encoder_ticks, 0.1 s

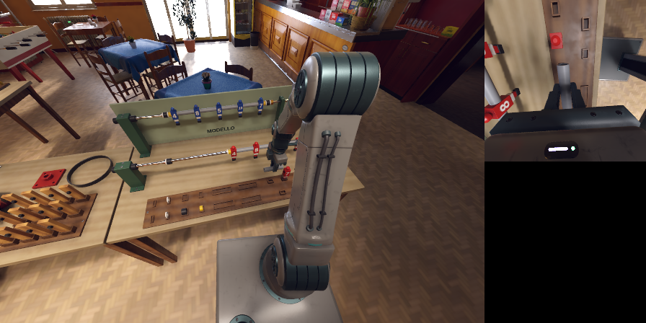R joints 5 22 -2 123 2 35 74, 468 -51 156, 0 0 -100, -99 -13 0, 20. Torso joints 537. Base. Camera 1 143 765, 65 -6 -76, -9 -100 0
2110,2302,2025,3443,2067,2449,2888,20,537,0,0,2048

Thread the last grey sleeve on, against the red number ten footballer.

2172,2336,2015,3376,2072,2481,2814,0,537,0,0,2048
